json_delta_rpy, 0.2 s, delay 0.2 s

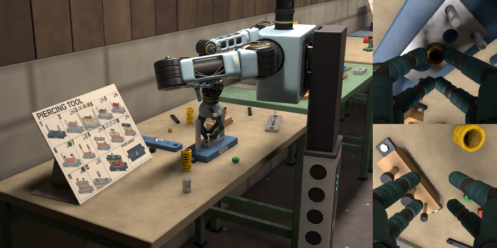R 423 -239 120, 0 0 -100, 75 -67 0, 30, tips 19 -23 131, 19 23 131, -19 23 131, -19 -23 131. L 306 39 66, 9 -16 -98, 86 51 0, 14, tips 19 15 130, 19 -15 131, -19 -5 127, -19 6 127. Base. Camera -301 1716 665, 37 -88 -30, -92 -38 -1

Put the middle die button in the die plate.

{"left": {"position": {"x": 0.9, "y": -1.8, "z": -2.8}, "rotation": {"roll": 3.0, "pitch": 1.9, "yaw": 0.1}, "grip": 0.00}}
